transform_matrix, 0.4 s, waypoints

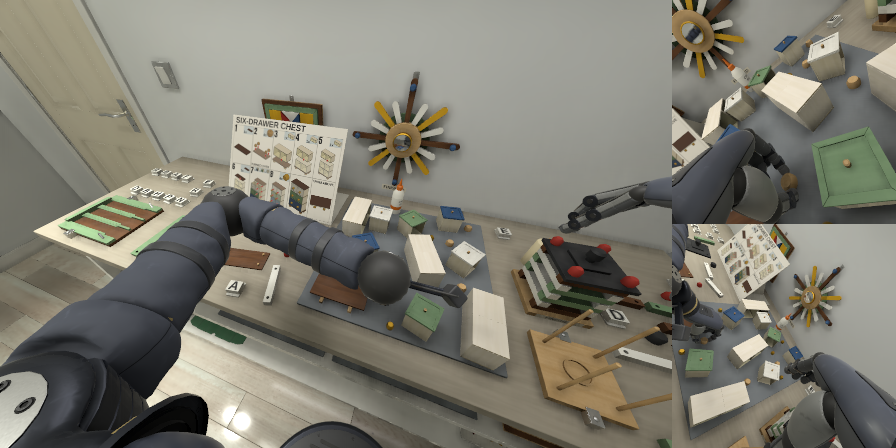R 421 -251 281, 0 0 -100, 82 58 0, 96, tips 15 -12 123, 21 106 124, 4 106 125, -13 107 122, -28 104 102. L 429 7 37, -1 -2 -100, -100 -1 1, 8, tips 15 -31 124, 15 -63 125, 7 -45 62, -10 -43 56, -22 -42 51. Base. Head 19 42. Camera 130 27 498, 71 24 -66, 33 -95 0
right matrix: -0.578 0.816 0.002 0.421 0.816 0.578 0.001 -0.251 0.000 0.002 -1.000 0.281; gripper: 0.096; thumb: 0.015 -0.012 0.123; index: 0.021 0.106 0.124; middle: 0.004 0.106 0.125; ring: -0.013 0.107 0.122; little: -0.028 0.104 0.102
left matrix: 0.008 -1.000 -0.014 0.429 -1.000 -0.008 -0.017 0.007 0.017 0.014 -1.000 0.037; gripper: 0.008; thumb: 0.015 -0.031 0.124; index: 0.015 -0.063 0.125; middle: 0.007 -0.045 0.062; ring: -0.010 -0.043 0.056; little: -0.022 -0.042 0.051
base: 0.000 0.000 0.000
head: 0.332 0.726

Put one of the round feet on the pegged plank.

right matrix: -0.578 0.816 0.002 0.420 0.816 0.578 0.000 -0.250 -0.001 0.002 -1.000 0.281
left matrix: -0.052 -0.947 -0.317 0.428 -0.937 0.156 -0.314 0.101 0.347 0.280 -0.895 0.074; gripper: 0.000; thumb: 0.016 -0.038 0.123; index: 0.016 -0.056 0.123; middle: 0.007 -0.045 0.063; little: -0.021 -0.041 0.052
head: 0.331 0.726
